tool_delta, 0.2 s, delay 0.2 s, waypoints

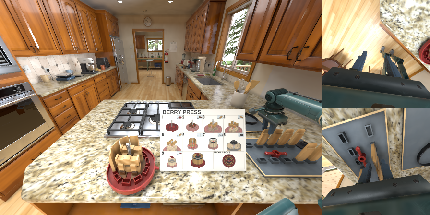R 585 391 461, 26 97 0, 1 -1 100, 29. L -512 254 106, -1 100 -2, 89 2 45, 52. Base. Camera 525, 0 48 88, 100 0 0

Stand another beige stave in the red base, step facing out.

R501500504500500500471 L500500500 B500500500
